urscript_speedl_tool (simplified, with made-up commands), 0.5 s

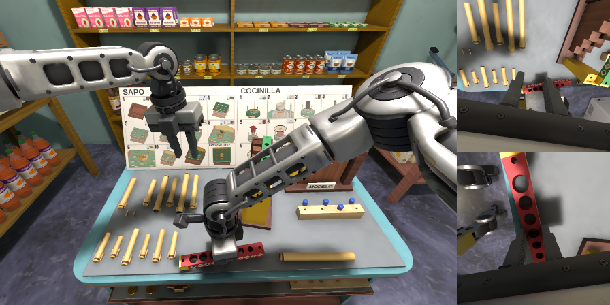R -16 499 223, 0 100 0, -16 0 99, 26. L -104 302 374, 12 99 -2, 98 -12 -17, 32. Base. Head 0 39. Camera 552, 0 63 78, 100 0 0

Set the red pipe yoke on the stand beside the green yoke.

right: speedl(in_tool([-0.016, 0.003, -0.208, 0.04, -0.03, -0.44]), a=5)
right: rq_move(211)
left: speedl(in_tool([0.000, 0.000, 0.000, 0.00, 0.00, 0.00]), a=5)
left: rq_move(181)
set_base([0.000, 0.000, 0.000])
set_head([0.00, 0.00])
